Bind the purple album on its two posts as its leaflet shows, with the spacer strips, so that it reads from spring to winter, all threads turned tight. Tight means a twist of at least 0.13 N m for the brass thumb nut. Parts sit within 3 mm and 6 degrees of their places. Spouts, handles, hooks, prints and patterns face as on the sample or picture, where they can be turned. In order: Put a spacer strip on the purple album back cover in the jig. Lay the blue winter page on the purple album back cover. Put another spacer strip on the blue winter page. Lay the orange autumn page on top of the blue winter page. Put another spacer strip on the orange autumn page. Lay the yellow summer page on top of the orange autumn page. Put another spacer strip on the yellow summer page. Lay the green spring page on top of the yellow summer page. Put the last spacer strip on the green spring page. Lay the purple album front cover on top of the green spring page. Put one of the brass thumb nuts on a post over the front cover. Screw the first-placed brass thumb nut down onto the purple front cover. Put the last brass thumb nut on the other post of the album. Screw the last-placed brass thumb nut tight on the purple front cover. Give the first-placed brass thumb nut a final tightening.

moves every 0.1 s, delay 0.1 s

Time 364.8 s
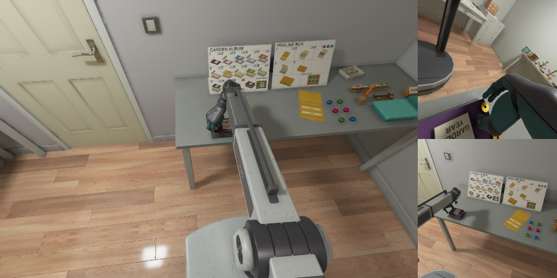C555 R509699408499600500439500421034t515523622i524571623m506572623r491532579l482532570e528643408

R500501500499487499500t500504500i500493500m500496500
R500501500500495499500i500493499
R501501500500499500500t500504500i500492499m500496500
Rt500504500i500494499m500496500
Rt500504500i500497500m500496500
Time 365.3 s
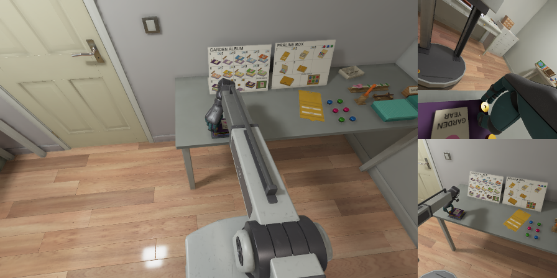C555 R509699408500600500445500416022t515527622i524561623m506566623r491532579l482532570e525643410

Rt500505500i499500500m500496500
Rt500505500i500503500m500496500
Rt500505500m500496500
Rt500506500m500496500
Rt500506500m500501500
Rt501507498i499496499m500498499
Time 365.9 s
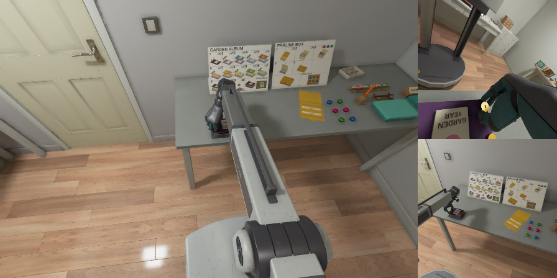C555 R509698408500600500445500416017t515531623i524564623m506563623r491532579l482532570e525643410

Rt502517493i499490498m500491496r500499496l501499498
Rt504527488i498485496m499485494l501499496
Rt504529486i498485496m499485493r500499496l502499496
Rt504529486i497485495m499484493r500499496l502499496
Ri497487496r500499496l501499496
Rr500499496l501499496
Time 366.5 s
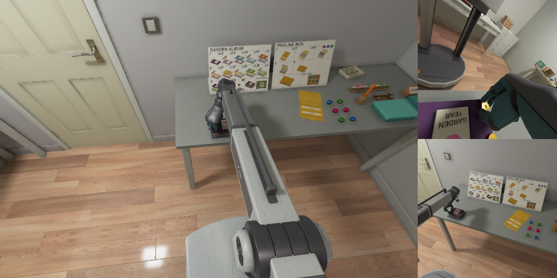C555 R509699408500600500445500416011t516533622i523559622m506561623r492530573l484530564e525643410

Rt503529486r500499496l501499496
R500501500500503500500t502529486r500499496l501500497
R500501501500506500500r500499496
R500501501500513500500r500499496l500501498
R500501501500520500500
R500501501500526500500m499484492r500500496l500501499
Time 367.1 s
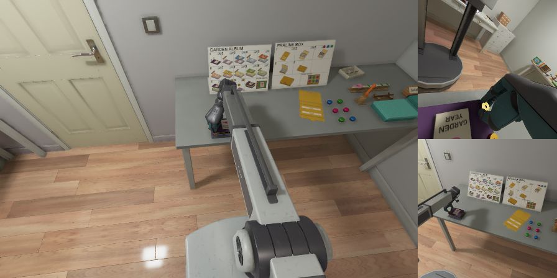C555 R509699408500600500435500424011t515534622i523558622m506561623r492528568l484530558e528643407

R500501501500529500500
R500501501500529501500
R499501502500526501500t507528487i499490497m499481491r500500497
R499501503500517500500
Rt511528486
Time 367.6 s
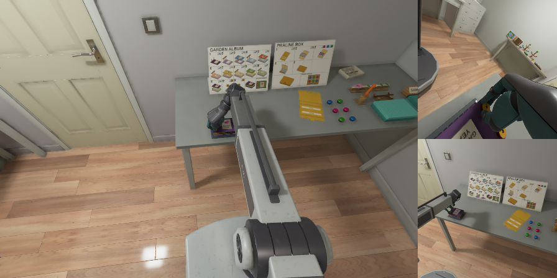C555 R509699408500600499408499461010t509534621i524556621m509563623r492528565l483531557e535643399

Ri498493497m495480490
hold
Rt512529486
Ri497490497m503485493
hold
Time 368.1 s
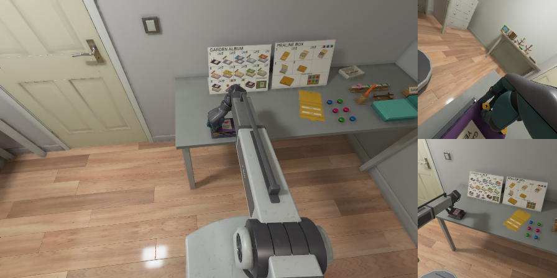C555 R509699408500600499407500464008t510535621i525557622m501559622r492528565l483531557e535643399

hold
hold
Rt511528487i496488496m500484492
R500500500500506500500
R501500500500516500500
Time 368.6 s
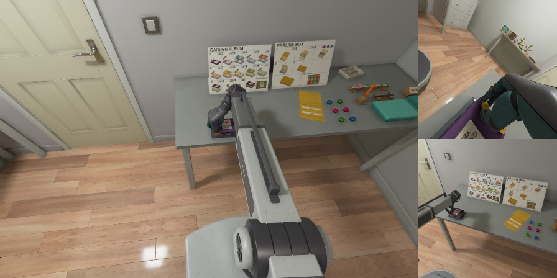C555 R509699409500600499406500467010t513534621i525559622m508560622r492528565l483531557e535643398

R501501500500523500500
R501501500500526500500
R501501500500522501500t512529486i496485495m497483491
hold
R501501500500504500500t514529486
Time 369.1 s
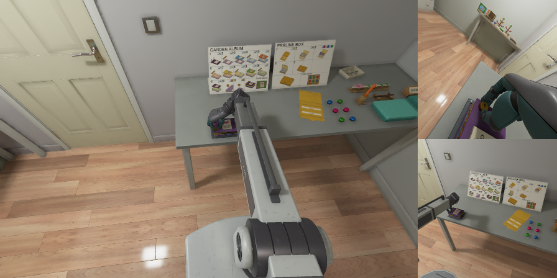C555 R509699408499600499400499500010t510534621i523560622m508560623r492528565l483531557e538643389

hold
Rt516529486
hold
hold
hold
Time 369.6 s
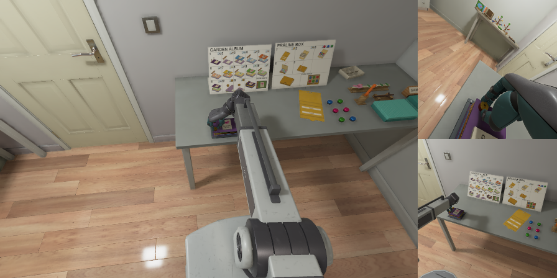C555 R509699409500600499400500501011t511534621i523560622m508560623r492528565l483531557e538643389

Rt517529485m497482491
hold
R501501500500503500500
R501501500500512500500
R501501499500521500500
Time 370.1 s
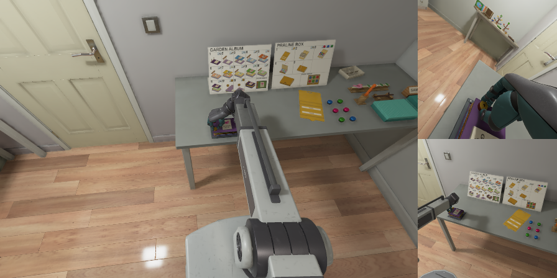C555 R509699409500600500400500507008t514535621i523562623m507553620r492528565l483531557e538642387

R500501499500526501500i497480494m499493496
R500501499500525501500t512527487m499498499
R499502499500516500500
R498502498
hold
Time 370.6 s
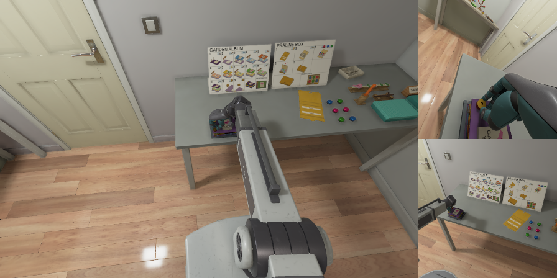C555 R509698409500600500408500538002t515537621i523561623m505547617r492528565l483531557e537642379

hold
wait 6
R498501499500498500500t507514494i499490497r500500499l501500500
R498501499500496500500t501501500i500499500r500500499l501500500
R498501499500494500500t500499500i500501500r499500500l500500501
R499501499500493501500m500501500r499500500l500500501
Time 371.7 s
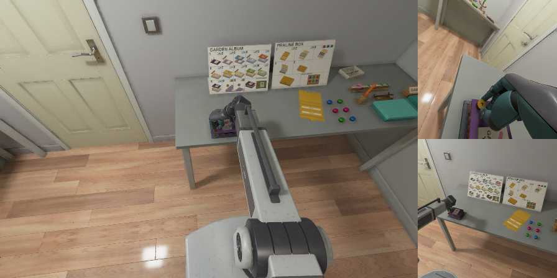C555 R509698409500600500406500535005t513535621i523562623m505547617r492528565l484531557e537642379

R500500499500493501500t502501499i500501500m500502500r500500499
R500500500500493500500t502500499i500501500r500500499
R500500500500495500500t503497500i499504500m500506501
R499500500499497500500t504492500i500509499m500517504r500501505l500500506
Rt504488501i500510500m501526506l500500505
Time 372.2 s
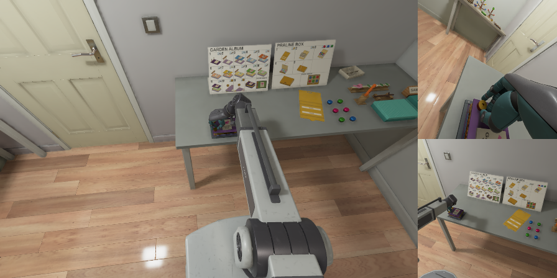C555 R509698409500600500403500525011t514532621i523566623m505550616r492528565l483531557e538642382

Rt501491501i501506500m501529506l499501509
Rt499496501i501501500m501514503r499501503l499501505
Rt499500500m500501501r499501503l500501505
R501500501500498500500t499501500i500499500m500495500r499501503
R501500500500487500500r500501503
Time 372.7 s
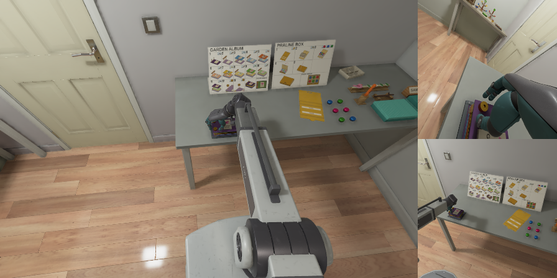C555 R509698408500600499403500524037t515522622i524572623m506575623r491530573l482532566e538642382

R501500499500473500500r500501503l500501502
R500500500500459500500r500501503l500501502
R500500501500450500500l500501502
R501500501500445500500
R501500501499446500500l501500502
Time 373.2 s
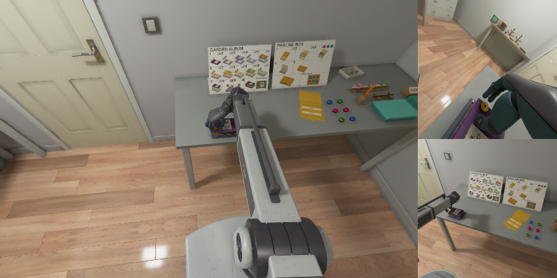C555 R509698408500600501407500462035t515523622i524572623m506573623r491531578l482533569e534643400

R501500501499455500500l501500501
R500500501499468499500t500501500i500499500m500499500l500500501
R501501501499482499500t500505500i500496500m500496500l500500501
Ri500496500m500496500
R501501500t500504500i500495500m500496500
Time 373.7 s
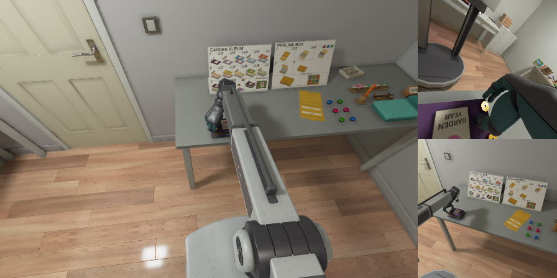C555 R509699408500600500445500416030t515525622i524570623m506570623r491532578l482532570e525643410

Rt500504500i500495500m500496500
Rt500504500i500495500m500496500
Rt500504500i500495500m500496500
Rt500504500i500495499m500496500
Rt500504500i500495499m500496500
